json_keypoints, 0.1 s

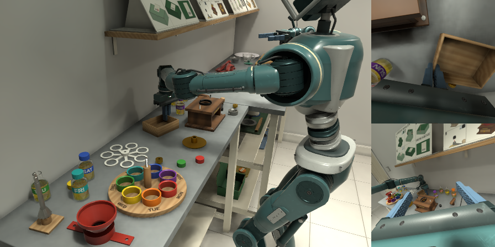R 354 -322 357, 70 71 -7, 71 -70 -4, 110. L 587 139 29, 0 0 -100, 8 100 0, 4. Base. Camera -213 1036 547, 55 -72 -42, -79 -61 1
{"right": {"points": [269.3, -407.2, 365.1, 307.5, -276.3, 359.3, 399.6, -367.9, 354.1]}, "left": {"points": [586.5, 138.7, 149.0, 587.7, 150.5, 29.0, 585.7, 126.5, 29.0]}, "base": [0.0, 0.0, 0.000]}

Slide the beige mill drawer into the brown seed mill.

{"left": {"points": [585.4, 139.5, 155.0, 586.2, 149.3, 35.0, 584.9, 129.4, 35.0]}, "base": [-0.2, -0.1, 0.000]}
